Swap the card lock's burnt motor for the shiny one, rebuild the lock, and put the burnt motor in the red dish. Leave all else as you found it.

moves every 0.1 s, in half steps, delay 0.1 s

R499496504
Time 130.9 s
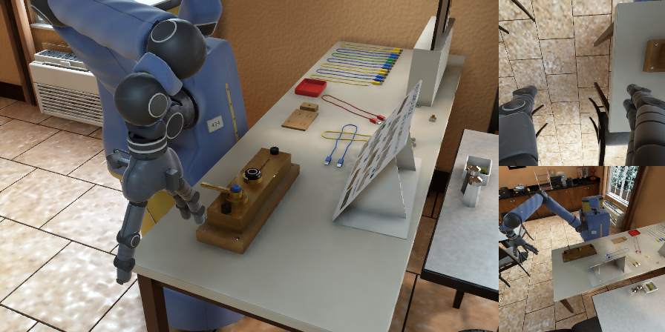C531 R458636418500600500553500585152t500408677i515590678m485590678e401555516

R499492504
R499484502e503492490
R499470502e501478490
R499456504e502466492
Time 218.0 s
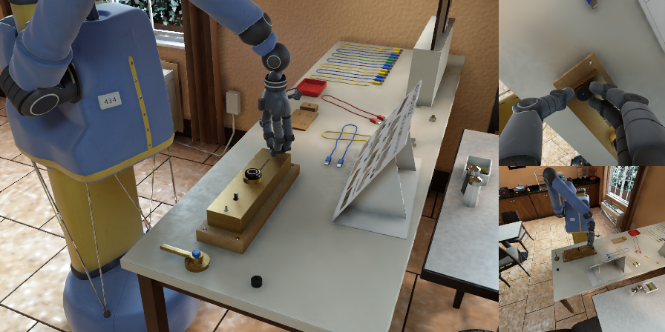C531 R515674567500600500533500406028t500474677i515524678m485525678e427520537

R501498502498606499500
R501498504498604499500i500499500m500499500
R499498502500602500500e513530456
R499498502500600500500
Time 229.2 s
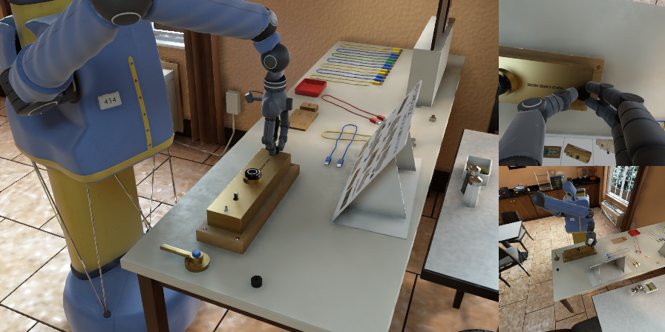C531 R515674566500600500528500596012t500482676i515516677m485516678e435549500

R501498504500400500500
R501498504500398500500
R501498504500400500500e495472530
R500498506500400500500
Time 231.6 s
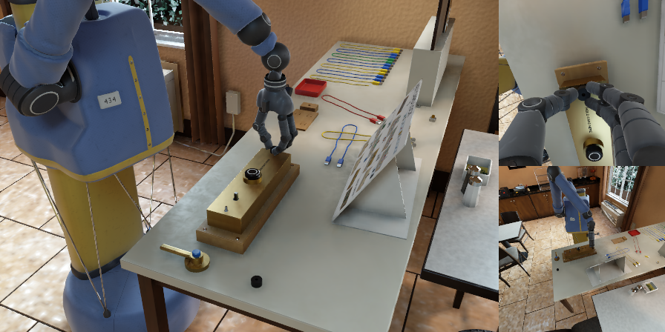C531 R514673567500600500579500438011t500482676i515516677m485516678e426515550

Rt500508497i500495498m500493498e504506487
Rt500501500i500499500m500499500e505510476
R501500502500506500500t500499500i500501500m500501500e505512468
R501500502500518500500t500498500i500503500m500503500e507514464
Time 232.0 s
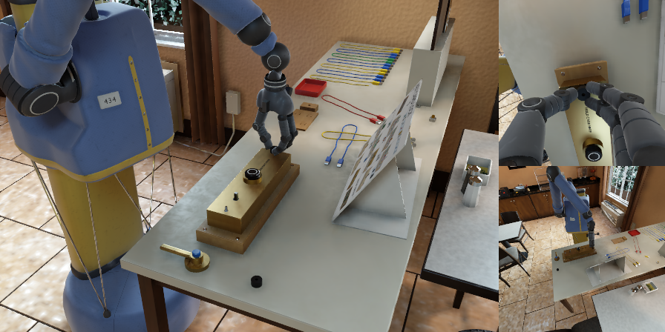C531 R514673567500600500579500438013t500481676i515516677m485516678e426516548

R501500502500552500500t500497500i500504500m500504500
R501500504498588499500t500494500i500507500m500508500
R501498504498604499500t500493500i500507501m500509500
R501498504500606500500t500494500m500506500
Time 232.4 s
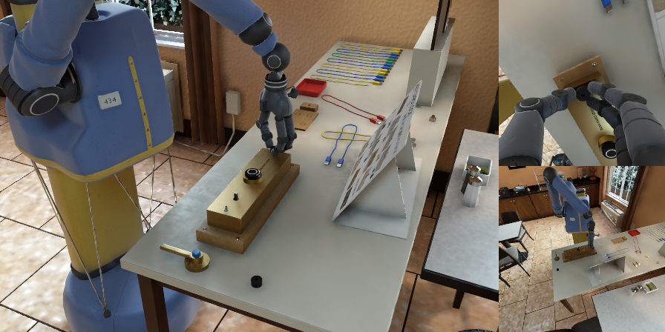C531 R515674567500600500551500414021t500477677i515521677m485521678e427519539

R501498502500604500500t500498500m500502500e511526451
R501498502498602499500
R501498502498600499500
R501498502500602500500
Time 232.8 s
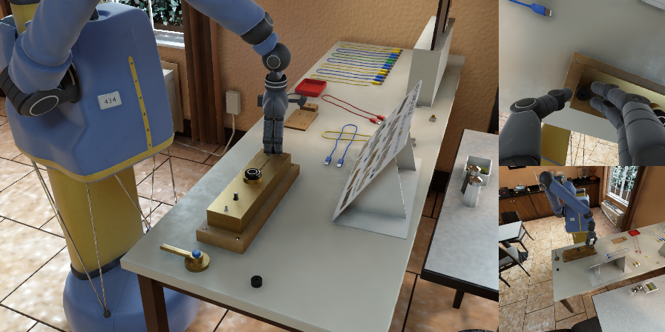C531 R515674567500600500475500403031t500472677i515525678m485526678e428524528

R500500500500602500500e512530460
R500498500498600501500
R501496502498600501500
R501498502500600500500
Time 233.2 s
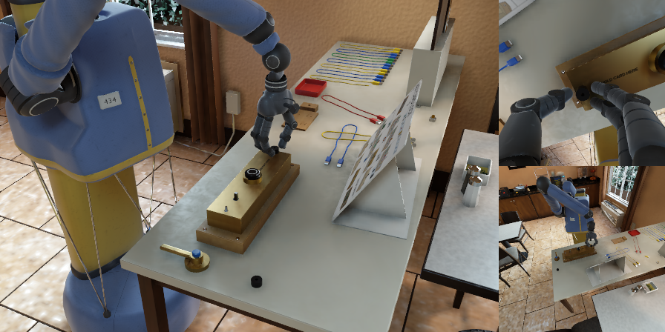C531 R515673567500600500415500447031t500472677i515525678m485526678e430530519

R500500500500602500500e511534464
R498500499498602499500
R499498502498600499500
R499498502499600502500e512536468
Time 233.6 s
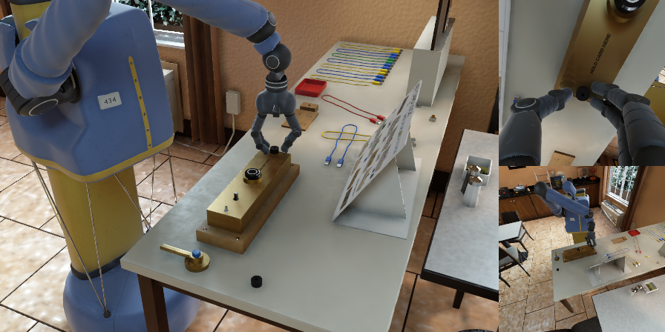C531 R515674566500600500402500520031t500472677i515525678m485526678e432537511

R499498502499600502500
R499498502498600499500e512532474
R498500501498600499500
R497498503500600500500e512534474
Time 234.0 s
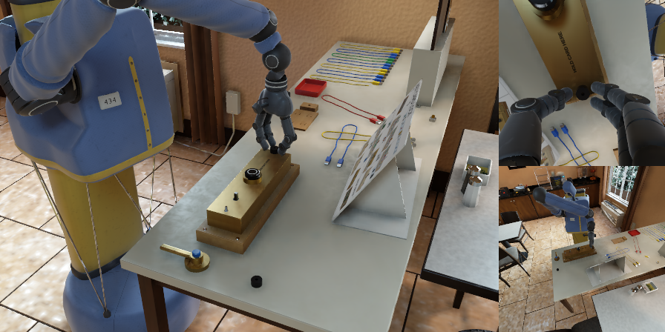C531 R515673566500600500443500582031t500472677i515525678m485526678e434544504

R498500501499598502500
R499498502499590502500e508524486
R499500504500586500500e504512493
R498498506498590499500
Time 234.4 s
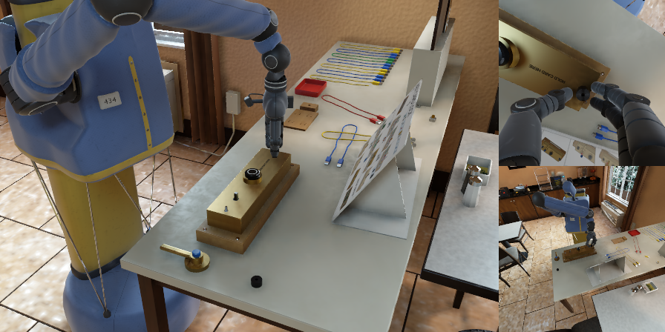C531 R515674566500600500503500600031t500472677i515525678m485526678e435550499

R497498503498594499500e509526484
R499500504500596500500t500505500i500495500m500495500
R499498504500594500500e510530482
R499498504500594500500t500505500i500494500m500495500
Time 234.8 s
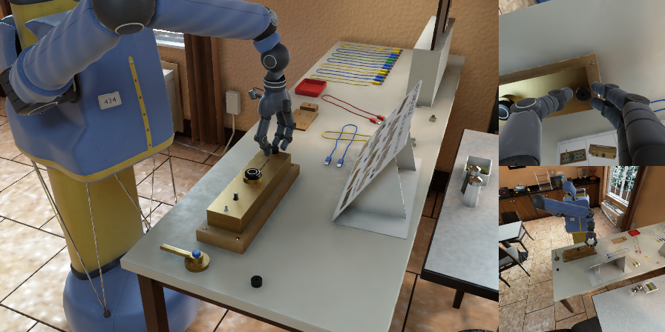C531 R514674566500600500573500569029t500473677i515525678m485525678e437555496

R499498504500598500500t500505500i500494500m500495500e509530484
R499498504500596500500t500505500i500494500m500495500
R501498504500570500500t500505500i500494500m500495500e506516495
R501498502500532500500t500500499i500499500m500494500e500494506
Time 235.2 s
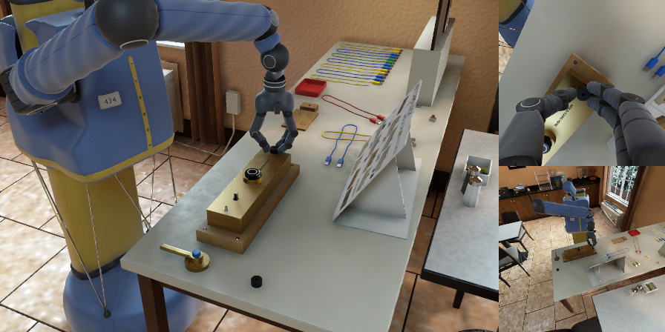C531 R514674567500600500600500504016t500480677i515518678m485519678e438561492

R499498502498504499500t500505498i500497499m500497499e497482511
R499498502498490499500t500510496i500493497m500494497e496478513
R499498502500466500500t500516494i500489495m500490495e493476515
R499498502502432501500t500513495i500491496m500492496
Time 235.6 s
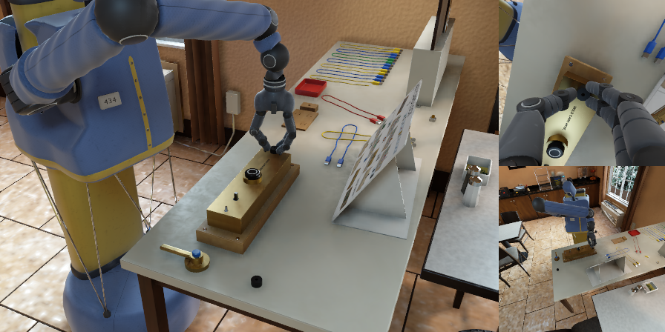C531 R514674567500600500600500493014t500480676i515516678m485517678e438557495

R500498500500412500500t500511496i500493497m500494498e493474517
R502498501500408500500t500512496i500492497m500493498
R501496502500412500500t500513495i500490496m500491497
R501498502500410500500t500514494i500489496e498492508
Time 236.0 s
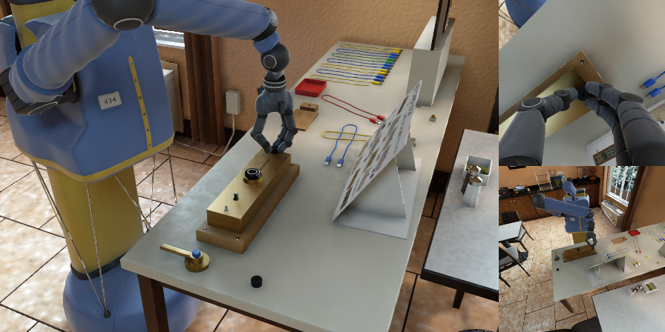C531 R514674566500600500587500549012t500481676i515516678m485517678e436551498

R501498502500406500500
R501498502500404500500
R503498503500402500500e494470525
R501498502500400500500
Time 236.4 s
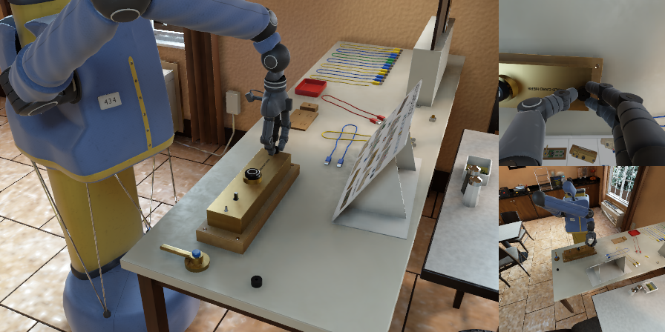C531 R514674566500600500536500593012t500481676i515515678m485516678e435548501

R501498504500398500500
R501498504500400500500e493470529
R501498504500400500500
R500498506500398500500e494470534
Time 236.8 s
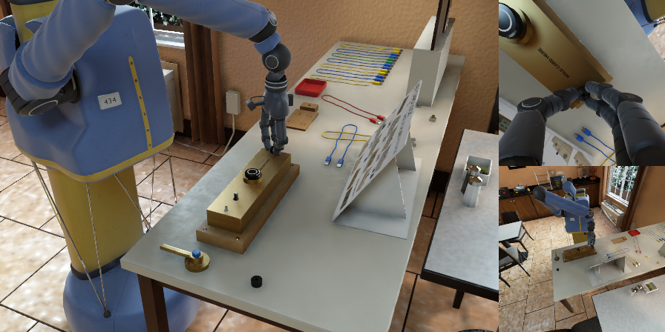C531 R515674566500600500462500593012t500482676i515515678m485516678e433541507

R500498506500398500500
R500498506500400500500e494472534
R500498506502400501500
R498498506502400501500e493472536
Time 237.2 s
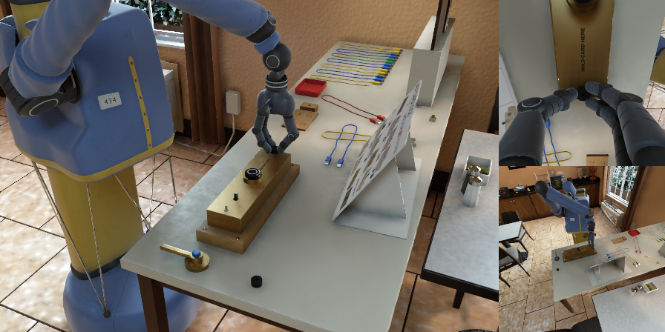C531 R515674566500600500409500541012t500481676i515515678m485516678e431534515

R498498506500398500500
R498498506500398500500
R499498504500400500500e492476539
R499498504502398501500
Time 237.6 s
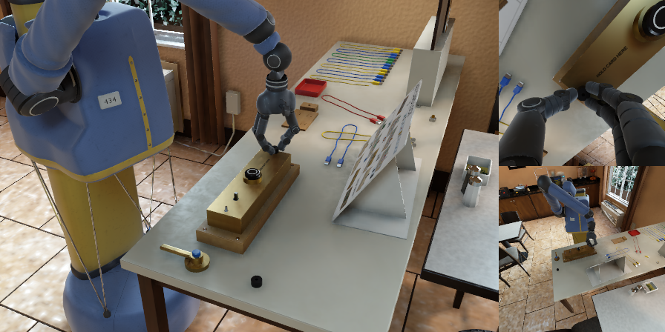C531 R515673567500600500406499467012t500481676i515515678m485516678e430528523

R496498505502398501500e493476544
R497498503500396500500
R497498503501396498500
R497498503502394501500e495480544
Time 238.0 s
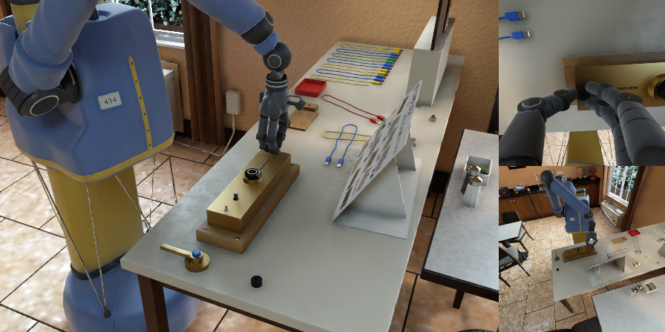C531 R515673567500600500455499411012t500482676i515515678m485516678e428521534

R498498501502394501500
R498498501500394500500
R498500501500396500500e499484552
R498498501500396500500
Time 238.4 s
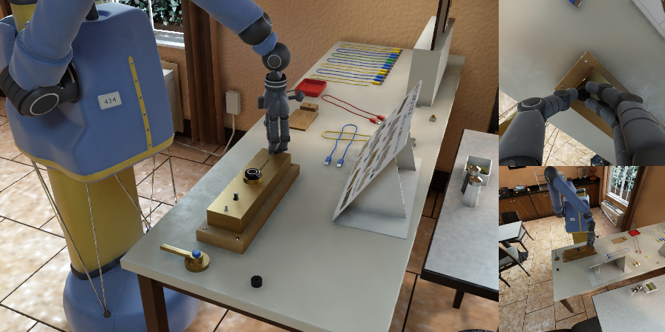C531 R515673567500600500523500403012t500482676i515515678m485517678e426517544

R499498502502418501500
R499498502502460501500
R500498500
Rt500511496i500491497m500492497
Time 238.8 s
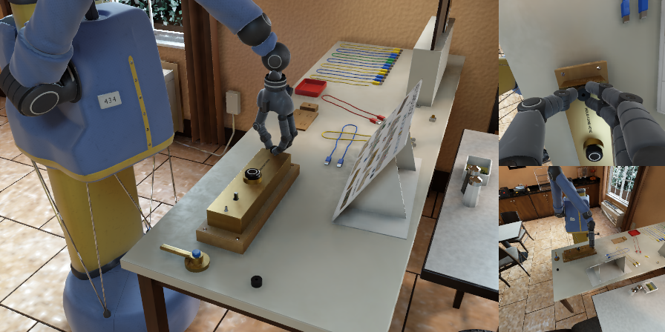C531 R514673567499600500579500438012t500482676i515515678m485517678e426515553

Rt500509497i500493497m500494497
R499492502
R499482502
R501472502500506500500e489498476
